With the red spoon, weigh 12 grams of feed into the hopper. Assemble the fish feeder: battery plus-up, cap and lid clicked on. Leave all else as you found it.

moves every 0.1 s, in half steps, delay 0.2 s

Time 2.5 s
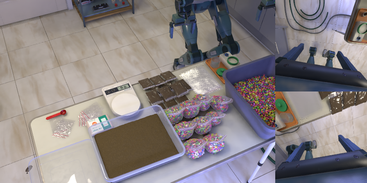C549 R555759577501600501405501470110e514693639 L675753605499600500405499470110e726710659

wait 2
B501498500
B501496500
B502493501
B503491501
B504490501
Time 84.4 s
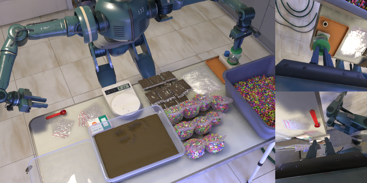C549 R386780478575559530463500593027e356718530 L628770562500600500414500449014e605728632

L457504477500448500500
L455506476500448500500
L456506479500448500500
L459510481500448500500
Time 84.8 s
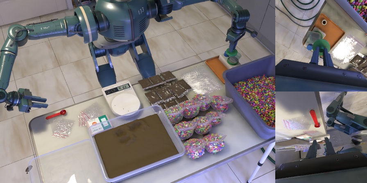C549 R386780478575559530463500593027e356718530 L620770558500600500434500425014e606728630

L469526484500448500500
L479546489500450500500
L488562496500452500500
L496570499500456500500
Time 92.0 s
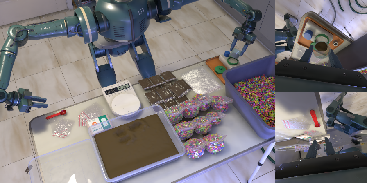C549 R386780478575559530463500593027e356718530 L629778562477595478569500428051e603728638

L497504498525500474500
L496506499525500474500
L496508499525500474500
L498508499525500474500e510500467
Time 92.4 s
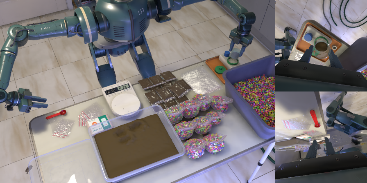C549 R386780478575559530463500593027e356718530 L629779561497600497569500428051e604729634

L498506499525500474500e511498466
L498506499523502477500
L498504499516502482500
L497502500510500490500
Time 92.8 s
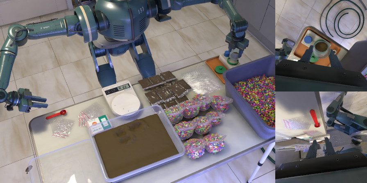C549 R386780478575559530463500593027e356718530 L628780561514598513569500428051e606729628

hold
hold
hold
hold
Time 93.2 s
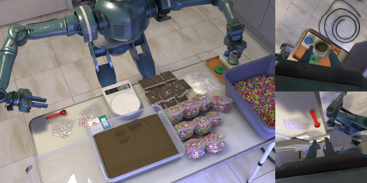C549 R386780478575559530463500593027e356718530 L628781561522595521569500428051e607730624

hold
L500502500
L500504497
L500508497
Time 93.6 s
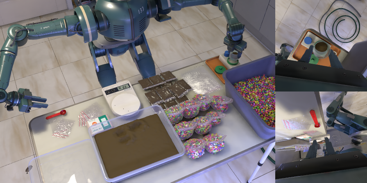C549 R386780478575559530463500593027e356718530 L628781561522595521569500428051e607730624

L500510497
L500510497
L498510499
L498510499
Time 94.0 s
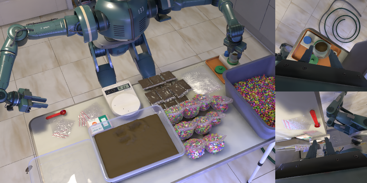C549 R386780478575559530463500593027e356718530 L628783561522595521569500428051e607731624

L498508499
L500508500
L500510500
L500510500
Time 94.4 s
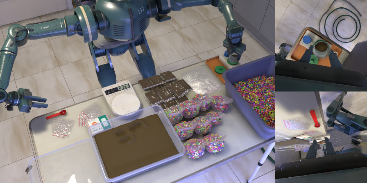C549 R386780478575559530463500593027e356718530 L627785560522595521569500428051e607731624

L500510500499500502500
L500510500
L502510501499500502500
L500508500499500502500
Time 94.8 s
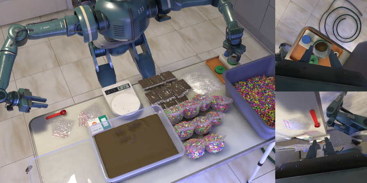C549 R386780478575559530463500593027e356718530 L628787560521595521569500428051e607731624

L500508500
hold
L500500500500500500500
hold
